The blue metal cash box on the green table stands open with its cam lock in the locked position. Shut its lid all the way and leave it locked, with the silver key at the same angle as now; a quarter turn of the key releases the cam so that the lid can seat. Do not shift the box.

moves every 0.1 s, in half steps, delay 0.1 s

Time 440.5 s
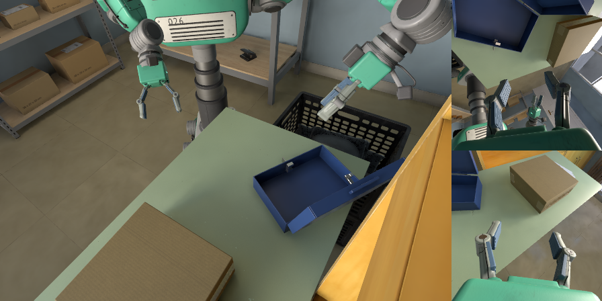C549 R452618389516563424402501480066e400518467 L551596358438578490475468409055e566545448

R586528505496490499500 L547502474508468517500
R582528507496488499494 L541500475508468517493
R579528505497488498500 L537500474508468517500
R579530505499488497493e541544468 L535502473508468517494
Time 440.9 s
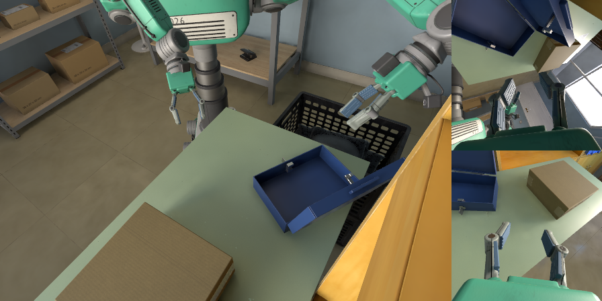C549 R468624390521561424404501474058e411525461 L559597352433571480498472404046e572553445

R580532503501486498500e521554454 L532504474508468517500
R580534503503486499493e512562447 L531504475508468517500
R578534502504486498500e513564449 L529504476506468516500
R580534503505486496496e514568451 L525504478508468517500
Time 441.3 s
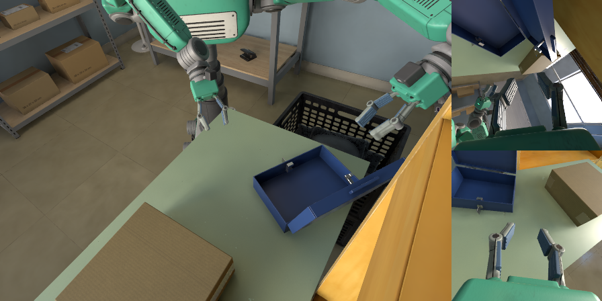C549 R488633390530563428407503464041e415536452 L567599345430563467527480406040e575560444

R580534503507484497500e509574451 L522504479508468517500
R579538501509482497500e511580455 L519506476508468517500
R577538497511482495500e511582459 L513506477508468517500
R575538496509482494500e511590462 L509506480508468517500
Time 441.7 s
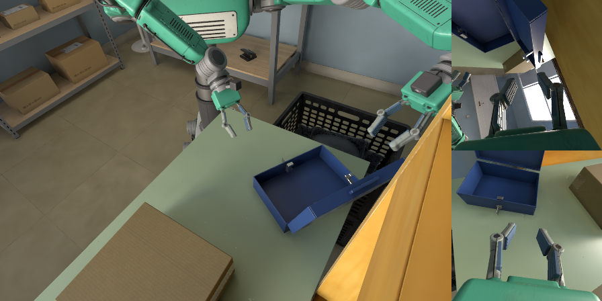C549 R503640389538566436411507454040e417551443 L572601340431558456547490413040e577564444

R574540495512480493500e515592467 L505504482505468518500
R574544495513478492500e516596472 L502508482506468516500
R566540492511480491500e517594478 L500508483506470516500
R551538489511484491500e515586486 L495506487505474513500
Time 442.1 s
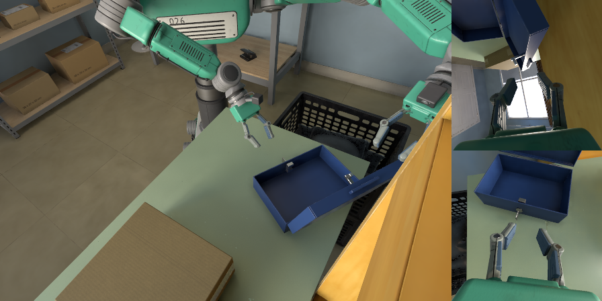C549 R519650388549570448419515443040e420570437 L573603335436551443567501425040e579561446

R537530489510488492500e521566495 L489506488503482509500
R524522492508492496500e516554498 L486508485502492504500
R513510495504496498500e511542498 L486506488
R501504498e506524499 L491502496
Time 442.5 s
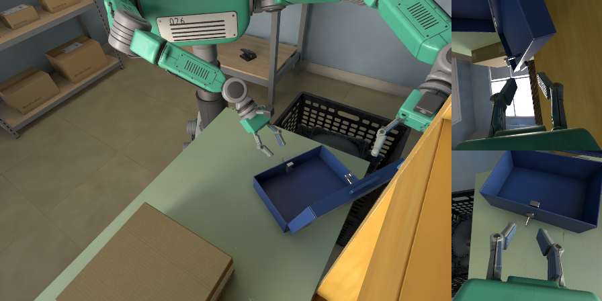C549 R525656385554571456423521440040e423581436 L571606331438550439572506431040e578562445

hold
R497496505500500500500
hold
hold
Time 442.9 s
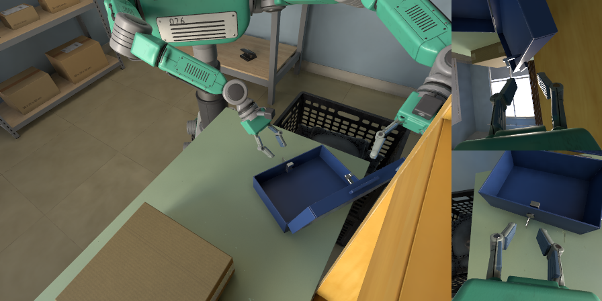C549 R526656385555571456423522440040e423581436 L571606331438550439572505431040e578562445

hold
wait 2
R494496505 L494494508
R493494507 L493492510
hold
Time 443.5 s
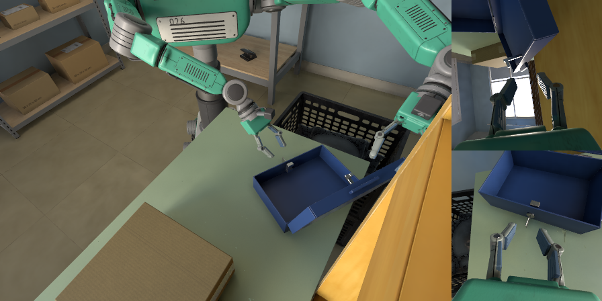C549 R525656385555571456423522440040e422581436 L570605332438550439572505431040e578561445

hold
hold
R505510496500500500491 L486506495500498500494
R512522489500500500484 L476516486500498500488
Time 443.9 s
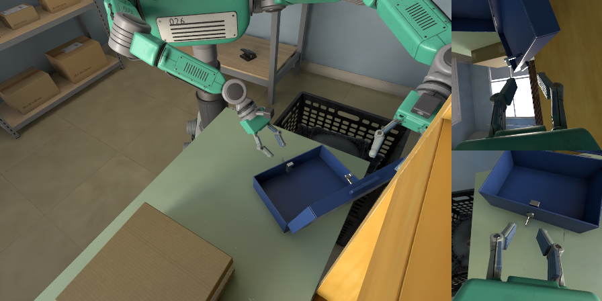C549 R525656385555571456423522440040e423582436 L570606331439550439573505431040e578561445

R518530484e529560507 L467524478
R521528483 L468522476
R515522488e522558510 L474514482500500500500
R509512494e518538510 L481506492
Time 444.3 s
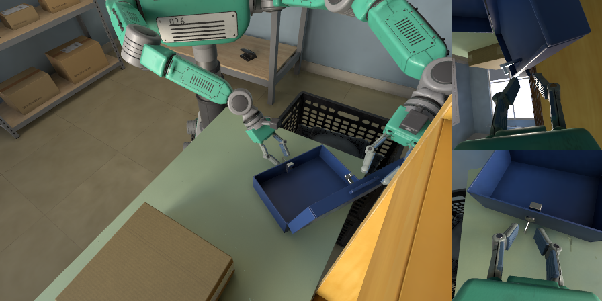C549 R530663381554572456423522440024e428592438 L564611326439550439573506431028e573568440

Re513520506 L490500500
hold
hold
R497498505500500500476 L497496505500500500488
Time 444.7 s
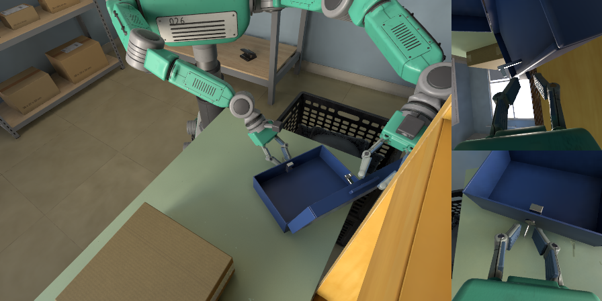C549 R531664380554571456423522440024e429593438 L563612325439550439573506432028e572569439

hold
R498496503
R498496503
hold
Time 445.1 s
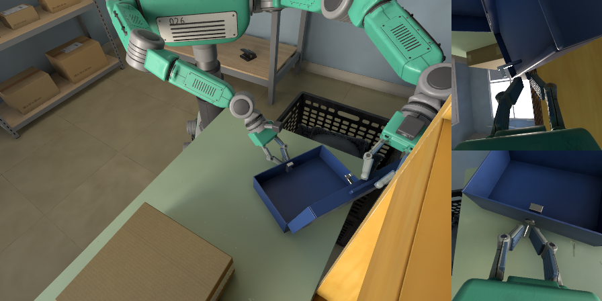C549 R531664380554571456423522440003e429594438 L563612325438550439573506431016e572570439

hold
hold
R498496503498500499500
hold
hold
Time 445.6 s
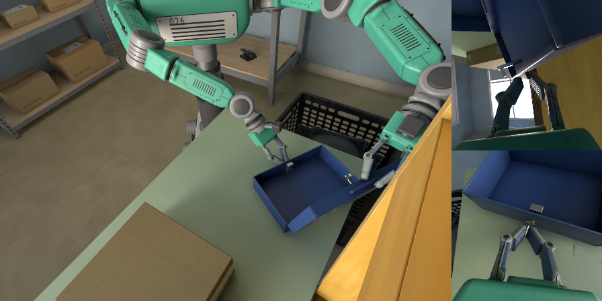C549 R531664380554571456423522440003e429594438 L563612325438550439573506432016e572570439

hold
R498496503502504494500 L494494513494502498500
R497496505505510489500 L489492524491504496500
R497496505508514484500 L484488535485508494500
R497496505513518480500 L481486543481510492500
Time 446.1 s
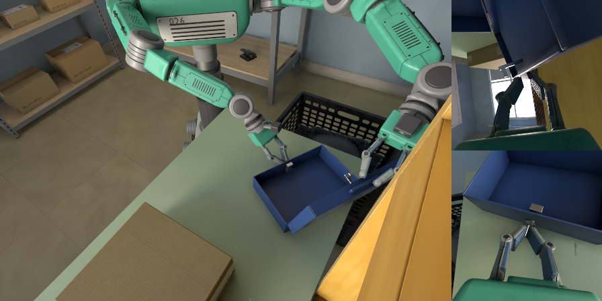C549 R531664380556570455421527445003e428594438 L562611327438548438571501430016e576563443

R497496505519520476500 L476488554476512489500
R497496505519520476500 L471490560473516486500
R497496505520516477500 L468494565472518484500
R495496504521514476500 L469498564472518484500
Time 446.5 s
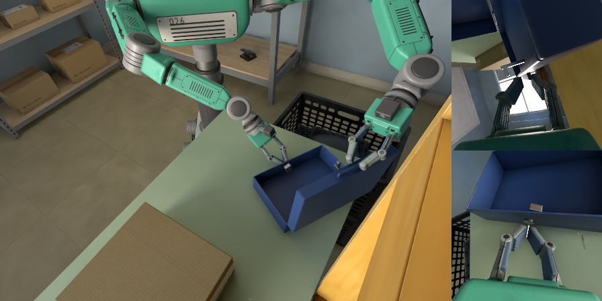C549 R531664380561566455421546460003e424597437 L557610338436542436563482425016e586554454

R495496504523514477500 L467502562472516484500
R495496504523512477500 L467508562472516481500
R495496504523510477500 L467514562473516479500
R496496502524510475500 L470518559473516479500
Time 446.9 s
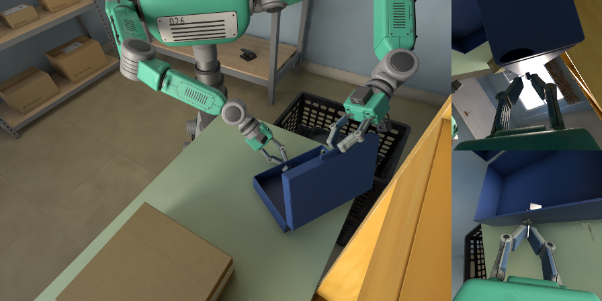C549 R530664380568561460428565476003e420601435 L550611351434537435550458424016e597555464

R495496504524508475500 L471522557474516478500
R497498505524506475500 L473528554474516478500
R497498505522504474500 L474534552475514476500
R497496505522504474500 L475538551475512476500
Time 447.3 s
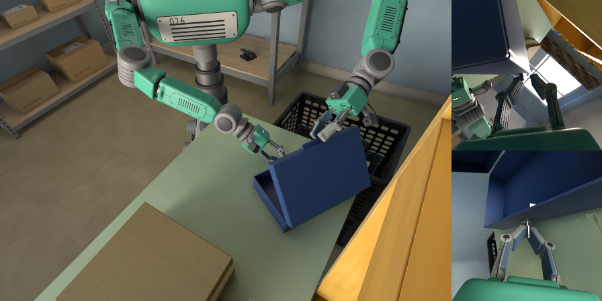C549 R530664380579553468443582494003e415609435 L544619364433536435531434431016e606562472

R497496505522504474500 L476540546475512476500
R497496505521502473500 L478544543476510474500
R497498505516500477500 L479548541477510473500
R497498505511500483500 L481552538477510473500
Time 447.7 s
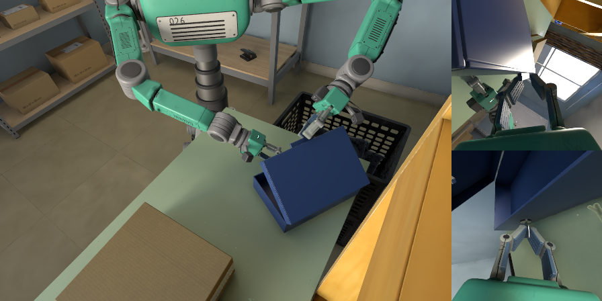C549 R530664380587542473457590505003e412624439 L540628372435537434515421441016e613573476

R497496505508502491500 L483554532477508473500
R498496503 L485556529477506473500
R498496503 L489550524478504475500
L491544520481504478500
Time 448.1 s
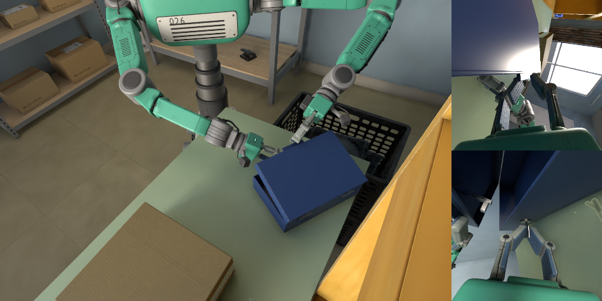C549 R530664380589538475463593509003e412627440 L537640378439539431494411455016e616588479

L493536514485502483500
L493528510488502485500
L496522507491500489500
L497514505491500492500
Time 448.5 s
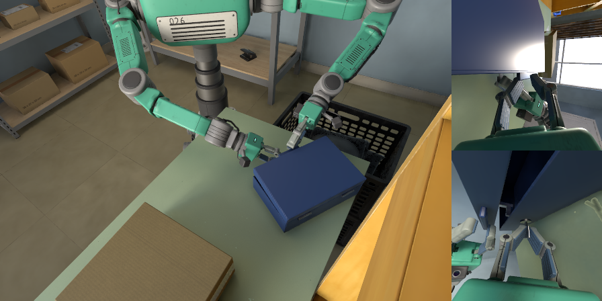C549 R530664380589538475463593509003e412627440 L536648380443539428482408464016e617596481

L498508503496500495500
L498502503498500496500
hold
L498498503
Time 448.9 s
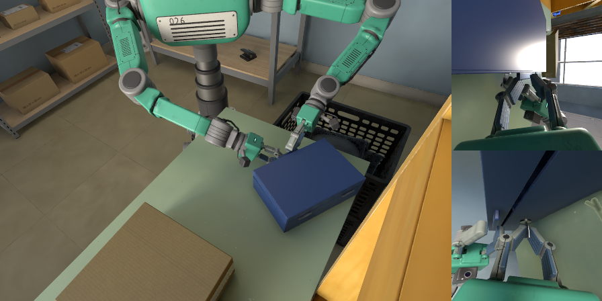C549 R530664380589538475463593509003e412627440 L535651381444539427479408467016e617598481

L499498502498500499500
hold
L499498502
L499498502
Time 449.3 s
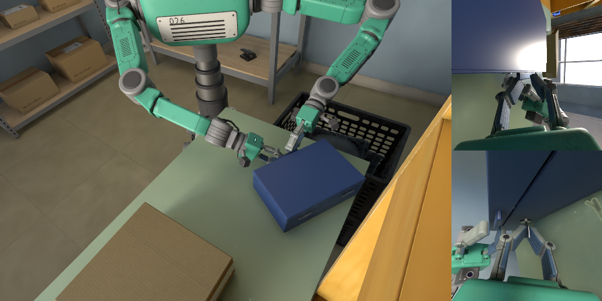C549 R530664380589538474463593509003e412627440 L535651381445539426478408468016e617599481

R498496503502500501500 L499498502499500497500
hold
L498496503
hold
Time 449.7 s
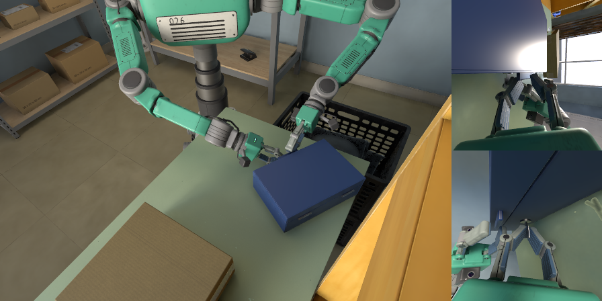C549 R530664380589538474463593509003e412627440 L535652381445539426477408468016e616599481

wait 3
L499496502
L500498500
hold
hold
L497496501
hold
L499496504
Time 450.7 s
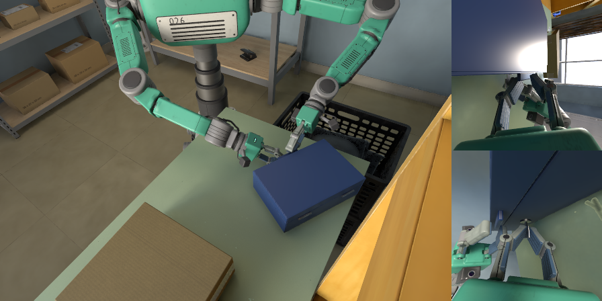C549 R530664380589538474463593509003e412627440 L536652381445539426477408468016e616599481

L502496518
R498496503501500503500 L508494534500500500503
R498496503499500509500 L522490549502500497500
R498496503495500514500 L534484557506500495520
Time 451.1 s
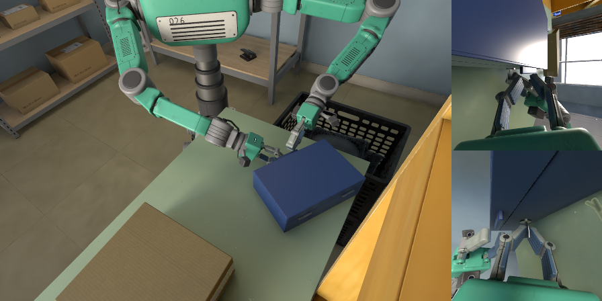C549 R530664380588540474461592508003e412625439 L538651387445540427477409467019e619597486

R498496503492500516500 L535478548509500494500
R498496503490500518500 L531478533509502494500
R498496503490500518500 L526478522510502492500e504452519
R498496503490498518500 L525478520510500492515
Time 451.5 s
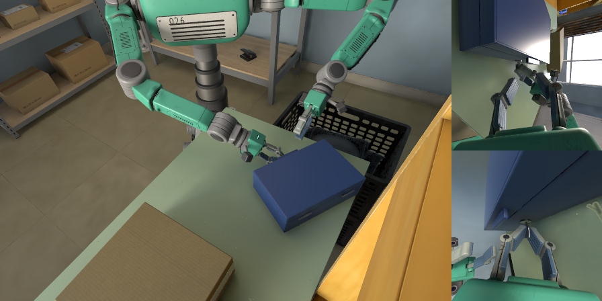C549 R530664380583548470450587501003e414615436 L545647395447547430472412462036e622587494

R498496503489498517500 L525476517510500492500
R498496503488498514500 L523472513509500494500
R497496505488498514500 L521470512509500494500
R497496505487498515500 L524470511510500492515
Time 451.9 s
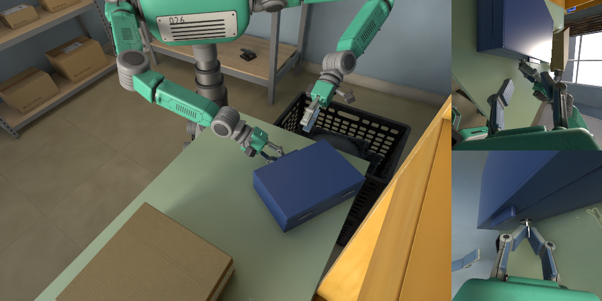C549 R530664380578554467441581494003e417607435 L550642398449554433469416456051e621575496

R497496505485496519500 L526460508511500491500
R497496505482496519500 L529448503511500491500e410318458
R497496505481494521500 L526444501511500491510e382320453
R497496505477492523500 L517444497511500491500e370348453
